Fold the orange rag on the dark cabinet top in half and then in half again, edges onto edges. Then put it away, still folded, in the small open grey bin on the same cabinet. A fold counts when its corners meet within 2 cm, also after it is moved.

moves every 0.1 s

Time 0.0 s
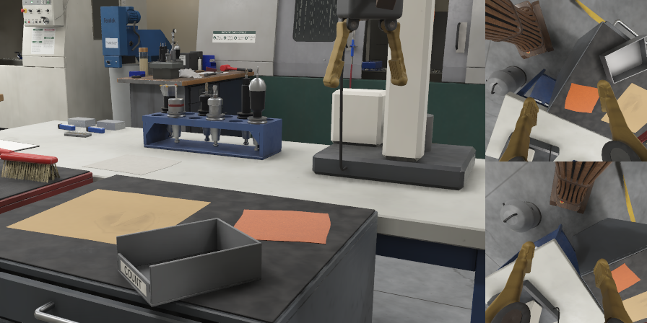C513 R633527503500600500405500468100e705447504 L547520475500600501405500469100e530470397

R502500498 L501500498
R500501498 L501501497
R500507498e495518506 L500506497e503497516
R500515498e495526506 L500514497e503506516
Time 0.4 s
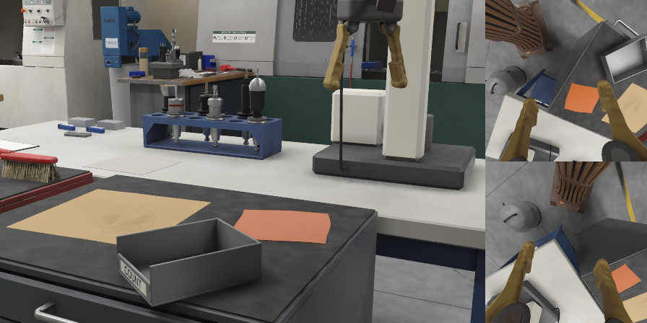C513 R633528503500600500405500468100e705448505 L547521475500600500405500469100e530470397

R501524498e496534506 L500523497e502514516
R500530498e495538507 L501530497e502518516
R500532498e495539507 L501532497e502519516
R500531498e495539507 L501531497e502519516
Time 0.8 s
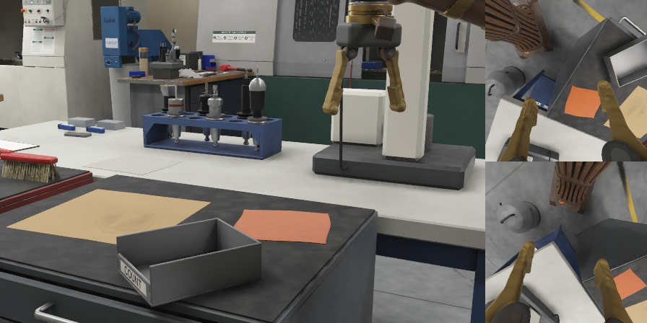C513 R633538503500600500405500468100e705456505 L547531475500600500405500469100e530478397

R501528498e496538506 L500528497e502518515
R501526498e496537506 L500526497e503518515
R501526499e496537506 L500526497e503518515
R500526499e496537506 L501526497e502518515
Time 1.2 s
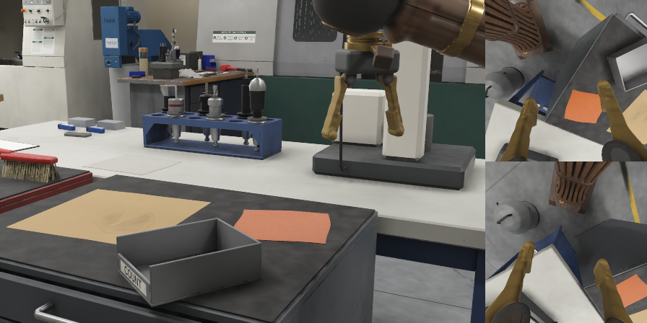C513 R633547503500600500405500468100e705466505 L547540475500600500405500469100e530488397

R500526499e496537506 L501526497e502517515
R500525498e496536506 L501525497e503517515
R501521498e497535505 L500521497e503515515
R501514498e498529504 L500514497e503510515
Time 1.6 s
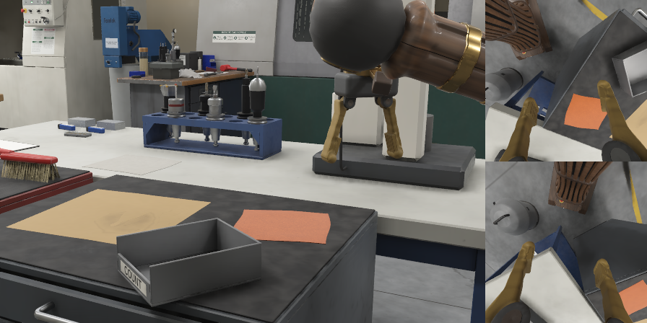C513 R633556503500600500405500468100e705475505 L547549475500600500405500469100e530497397

hold
hold
R500500498
hold
hold
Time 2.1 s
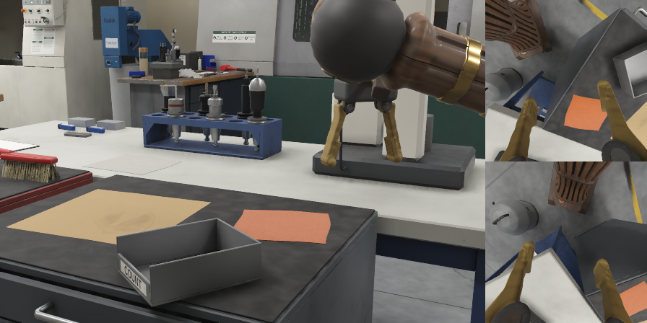C513 R633557503500600500405500468100e705477504 L547549475500600500405500469100e530499397

L496504509500502500494
L491509522500504500482
L484517538500507500500
L478523550500509500482
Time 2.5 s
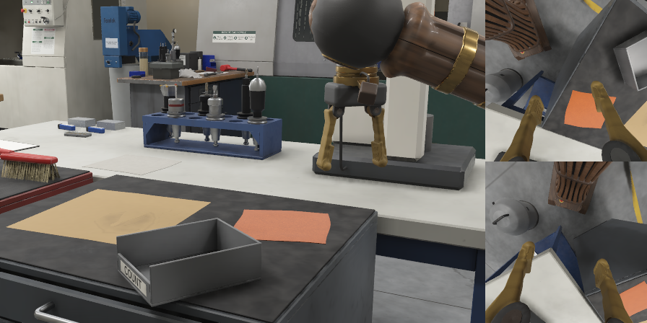C513 R633557503500600500405500468100e705477505 L544553483500600500404500474079e531496403

L475527556501511500500e512490573
L474530559501512501481e514499578
L475533559501514501500e515510579
L476537557501515501483e518519580
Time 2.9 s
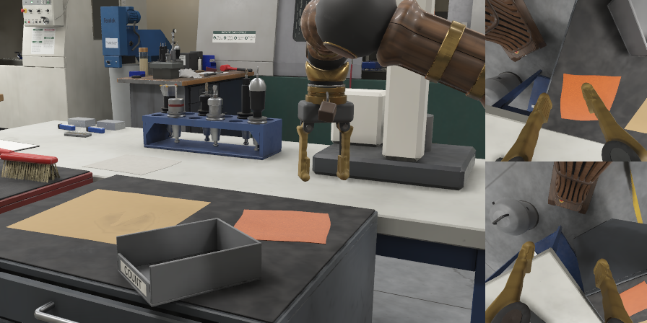C513 R633557503500600500405500468100e705477504 L536562501500600499401500485053e535494422

L478541554501517500500e520529578
L480545550501518500500e523537574
L483546540501519500500e522543567
L488545530501518501500
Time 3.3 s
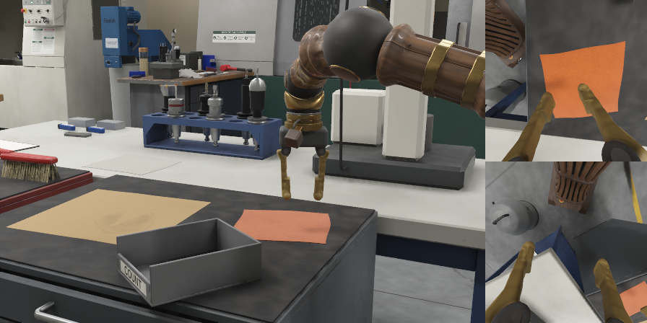C513 R633557503500600500405500468100e705477504 L529576519501600499400501505042e540502442

L492540517501513501500
L496532509502508501500
L499520502
L500509499
